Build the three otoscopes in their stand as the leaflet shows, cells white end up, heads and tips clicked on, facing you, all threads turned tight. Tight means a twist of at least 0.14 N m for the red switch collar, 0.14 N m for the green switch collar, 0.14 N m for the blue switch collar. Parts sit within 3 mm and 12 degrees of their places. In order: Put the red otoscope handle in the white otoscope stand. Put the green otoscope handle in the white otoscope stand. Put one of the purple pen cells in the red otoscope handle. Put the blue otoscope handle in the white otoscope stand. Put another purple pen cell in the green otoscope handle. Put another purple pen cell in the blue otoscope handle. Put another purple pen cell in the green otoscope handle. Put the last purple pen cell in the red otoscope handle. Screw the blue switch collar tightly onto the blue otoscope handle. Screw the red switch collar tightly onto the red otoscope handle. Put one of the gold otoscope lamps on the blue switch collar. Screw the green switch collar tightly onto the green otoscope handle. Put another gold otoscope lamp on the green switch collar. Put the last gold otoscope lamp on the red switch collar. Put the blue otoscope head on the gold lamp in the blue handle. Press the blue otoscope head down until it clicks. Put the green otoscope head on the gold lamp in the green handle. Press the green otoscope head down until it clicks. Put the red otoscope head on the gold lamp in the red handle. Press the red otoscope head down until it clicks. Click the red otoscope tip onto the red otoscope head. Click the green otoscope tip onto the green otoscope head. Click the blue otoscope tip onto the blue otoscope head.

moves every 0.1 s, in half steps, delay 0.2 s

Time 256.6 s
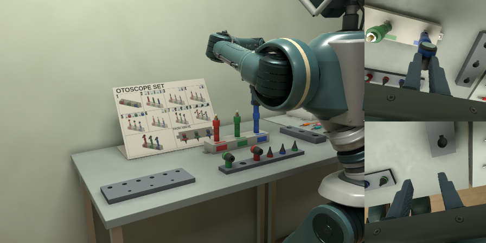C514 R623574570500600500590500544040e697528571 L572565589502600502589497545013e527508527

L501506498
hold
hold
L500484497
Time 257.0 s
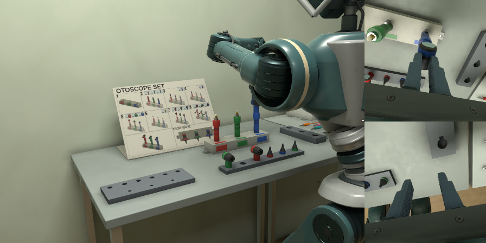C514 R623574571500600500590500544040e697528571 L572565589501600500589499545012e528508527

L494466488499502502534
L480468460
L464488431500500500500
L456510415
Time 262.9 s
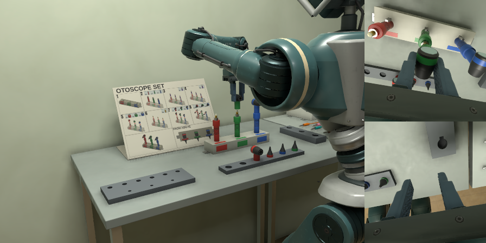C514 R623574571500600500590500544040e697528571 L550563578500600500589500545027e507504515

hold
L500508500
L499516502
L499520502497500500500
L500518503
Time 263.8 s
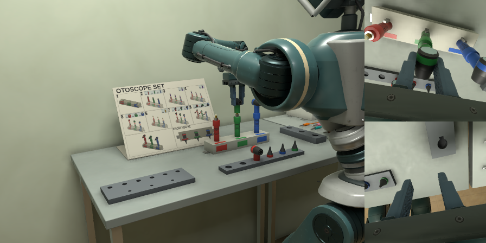C514 R623574571500600500590500544040e697528571 L550567578500600499589501545027e508506516

L498516499
L498522499
L498524499
hold
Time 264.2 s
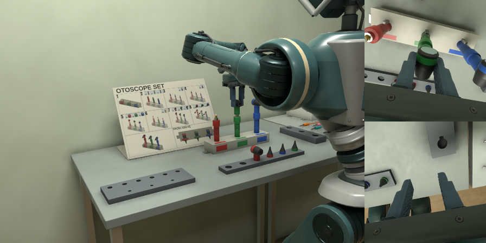C514 R623574571500600500590500544040e697528571 L550569578499600499589501545027e507507516

hold
hold
hold
hold
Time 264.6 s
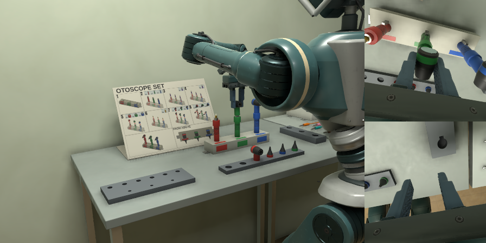C514 R623574571500600500590500544040e697528571 L550570578499600500589501545027e507507516

hold
hold
L498514496497500500512
hold
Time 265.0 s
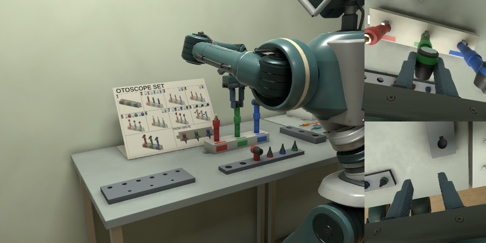C514 R623574571500600500590500544040e697528571 L550570578499600500589501545027e507507516

hold
hold
L502490501
L500472503
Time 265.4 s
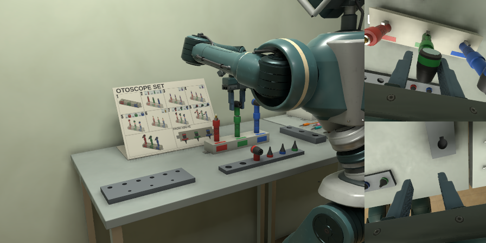C514 R623574571500600500590500544040e697528571 L550572578499600499589501545039e507508516

L499456504
L499452504
L501462506
L500482503
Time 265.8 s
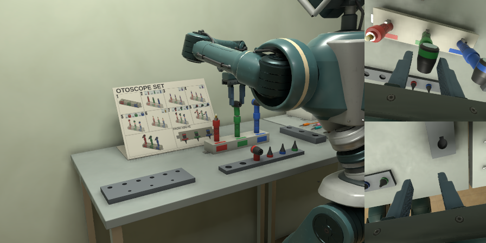C514 R623574571500600500590500544040e697528571 L550565578499600499589501545039e508506516

hold
hold
L500500500500500500473
hold
hold
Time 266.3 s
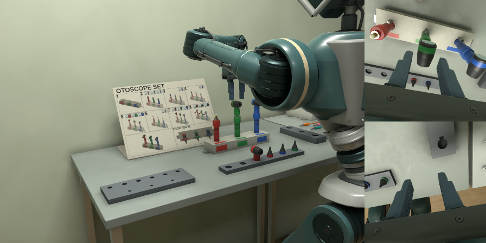C514 R623574571500600500590500544040e697528571 L550562579499600499589501545039e508504516

hold
hold
hold
L500506500
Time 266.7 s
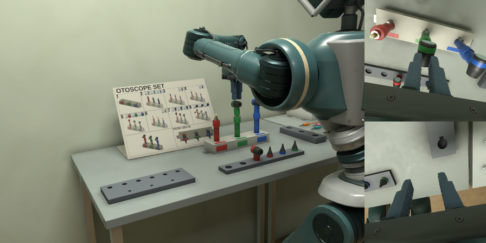C514 R623574571500600500590500544040e697528571 L550562579499600499589501545012e509504516

L498516499
L498526499
L497532498
L495542496
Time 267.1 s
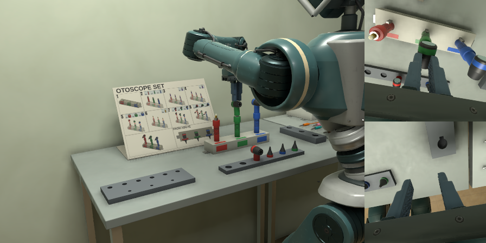C514 R623574571500600500590500544040e697528571 L550563579499600499589501545012e508505516

L491552496
L491556496
L491550496
L494542498
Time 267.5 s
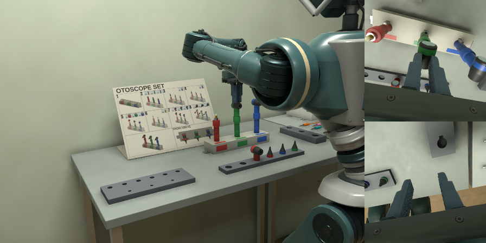C514 R623574570500600501590500544040e697528571 L550565579500600501589499545013e507506516

L496520499
L499508502
L499508502
hold
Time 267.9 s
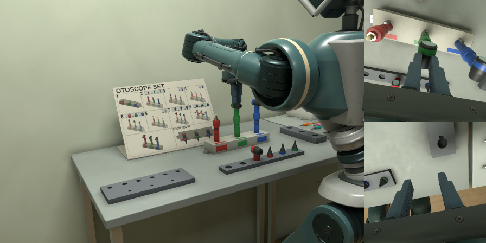C514 R623575570500600500590500544040e697528571 L550565579500600500589500545012e507506516

L498508499
Le501494498
hold
hold
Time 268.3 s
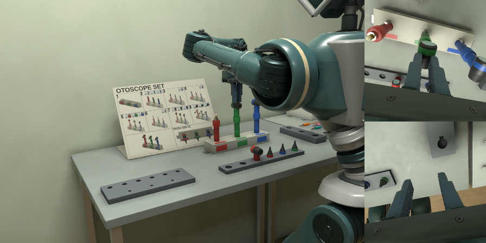C514 R623574571500600500590500544040e697528571 L550565579500600499589501545012e508506516

hold
L496522499
L494534498
L492546497
L491556496
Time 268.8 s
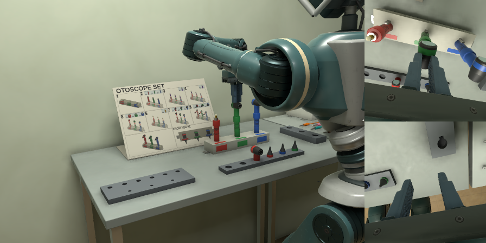C514 R623574570500600500590500544040e697528571 L550565579500600500589500545013e508505516

L491558496
L491558496
hold
L492554497
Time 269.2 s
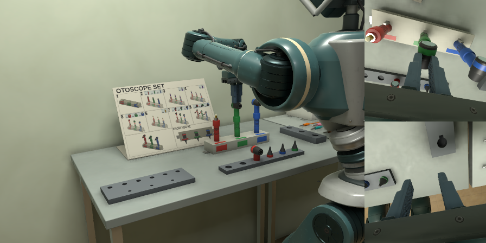C514 R623574570500600501590500544040e697528571 L550565579501600502589499545013e507505515

L494534498
L498512499
L499508502
L500508500
L498508499
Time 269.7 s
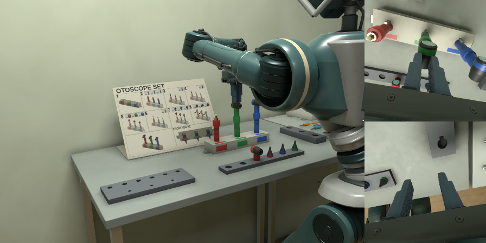C514 R623574571500600500590500544040e697528571 L550565579500600499589500545012e508505516

hold
hold
L500484497
L501466488500500500534
L508476456
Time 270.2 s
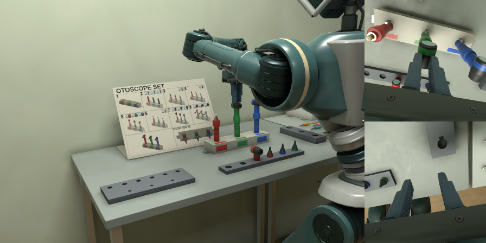C514 R623574571500600500590500544040e697528571 L550565579500600499589501545012e508505516

L514506421
L518536406e455496459
L518552409
L518558409500500500500
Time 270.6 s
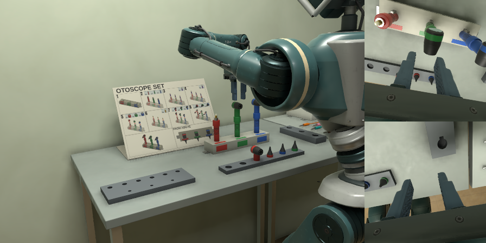C514 R623574571500600500590500544040e697528571 L551561570500600499589501545035e503502511

L516560408
L516562408
L518562409
L517560413e484518485
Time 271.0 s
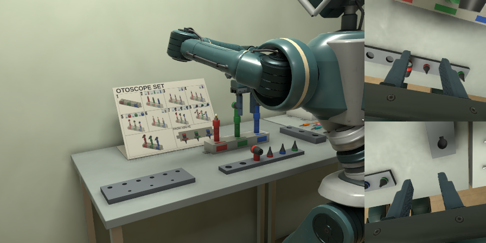C514 R623574571500600500590500544040e697528571 L554573550499600500589501545046e496504504

L515558419501500498500e488516489
L512552437
L508540459
L504524481
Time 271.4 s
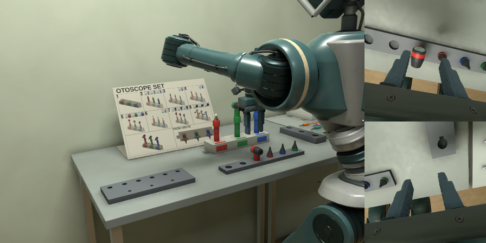C514 R623574571500600500590500544040e697528571 L557584534500600500589500545046e492508501

hold
hold
hold
L497522500
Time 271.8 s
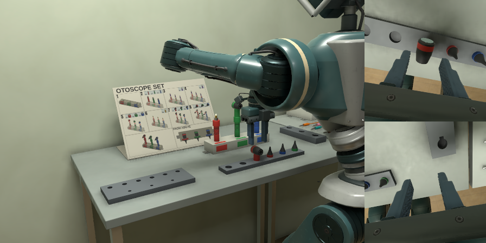C514 R623574571500600500590500544040e697528571 L559591526500600500589500545046e491511501

L496542499
L497552498
L498544499
L500528500
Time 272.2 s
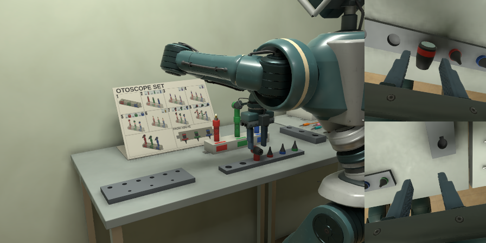C514 R623574571500600500590500544040e697528571 L559595526500600500589500545046e491514502

hold
hold
L500498500499502502460
L500498500499502502460
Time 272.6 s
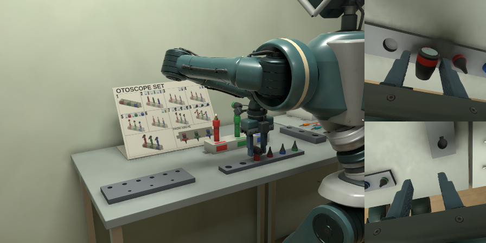C514 R623574571500600500590500544040e697528571 L558601526500600500589500545046e492518503

L500500500500500500460
hold
hold
hold
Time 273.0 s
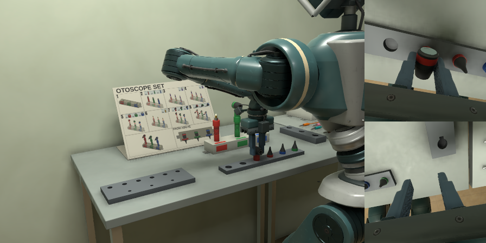C514 R623574571500600500590500544040e697528571 L558601526500600500590500544028e492518503

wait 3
L499474502
L495448506
L480430527
L464426548
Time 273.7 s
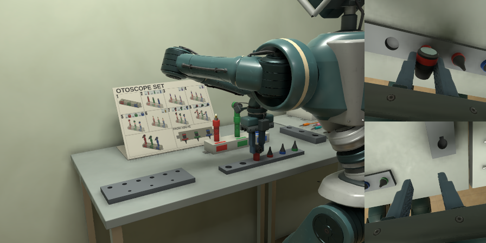C514 R623574571500600500590500544040e697528571 L558598526500600500590500544027e492517503

L452424564
L446428569e494468478
L443432573e496468482
L443434573
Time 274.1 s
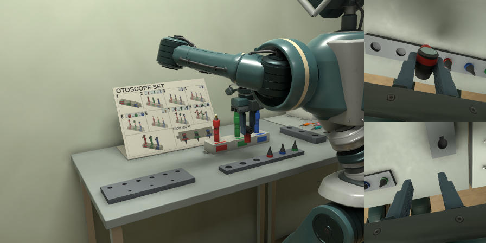C514 R623574571500600500590500544040e697528571 L550582537500600500590500544027e489509497

L445434571
L443434573
L445440574
L445452571
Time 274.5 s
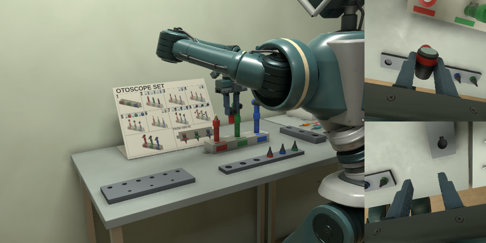C514 R623574571500600500590500544040e697528571 L539568552500600499590500544027e489504495

L457484555
L472512534
L487518518
hold
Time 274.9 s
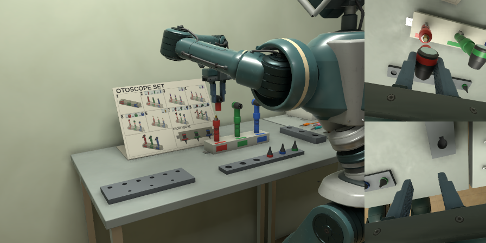C514 R623574571500600500590500544040e697528571 L529561565500600499590500544027e492503499

hold
hold
hold
L500508500
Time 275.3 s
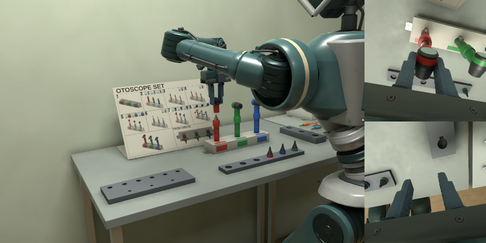C514 R623574571500600500590500544040e697528571 L528563567500600500590500544027e492504500

L500516500502500501500e500498500
L497520500
L497518500
L498518499
L500514500
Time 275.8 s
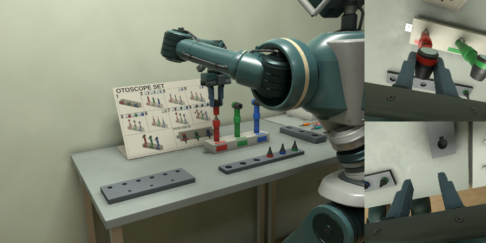C514 R623574571500600500590500544040e697528571 L528565567499600500590501544027e492504500

L500512500
L500514500
L498516499
L498518499499500502500
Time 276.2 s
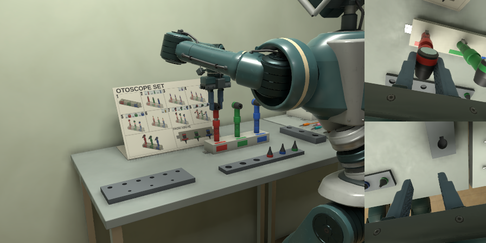C514 R623574571500600500590500544040e697528571 L527568567499600501590500544027e492505500

L498518499
hold
hold
L498514499498500499512
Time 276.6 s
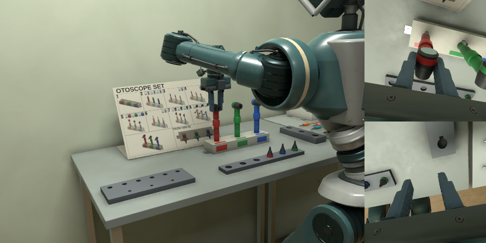C514 R623574571500600500590500544040e697528571 L527570567498600501590501544027e492506500

hold
L498512499
hold
L500488500
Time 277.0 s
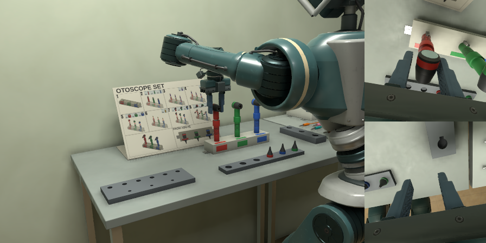C514 R623575571500600500590500544040e697528571 L527571567499600500590501544039e492507500

L500470503
L499454504
L500452503
L500464503
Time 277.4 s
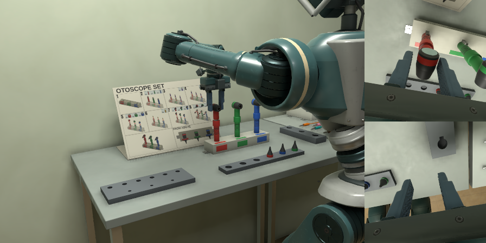C514 R623574571500600500590500544040e697528571 L527568567499600500590501544039e492506500

hold
L500496500
hold
L500500500500500500473
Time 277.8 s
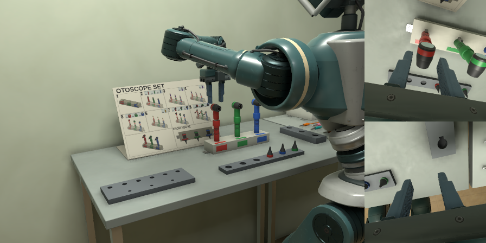C514 R623574571500600500590500544040e697528571 L527561568499600501590501544039e493503500

hold
hold
hold
hold
hold
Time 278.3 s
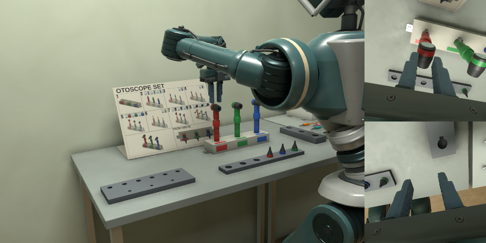C514 R623574571500600500590500544040e697528571 L527561568499600501590501544022e493503500

L498508499
L498520499
L497528500
L496530499
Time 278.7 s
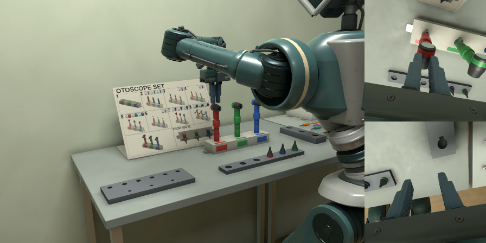C514 R623574571500600500590500544040e697528571 L527563567499600501590501544012e492503500

L495540496
L492550494
L494550495
L494550495
